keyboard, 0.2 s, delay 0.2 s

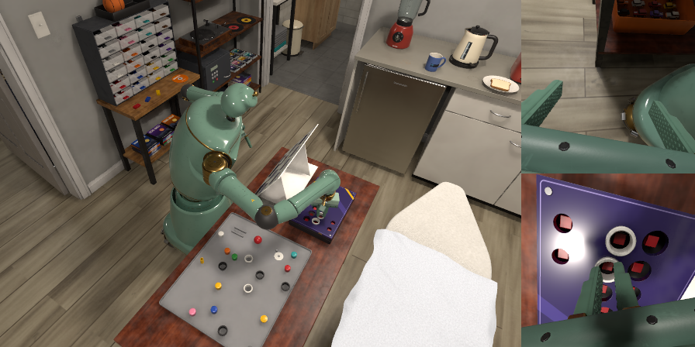R 297 1143 900, 0 100 0, -100 0 10, 16. L -70 1372 1570, 45 77 -45, -71 0 -70, 110. Base. Camera 1930, 2 71 71, 100 -3 0

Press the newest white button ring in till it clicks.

R> a5 r12 s4
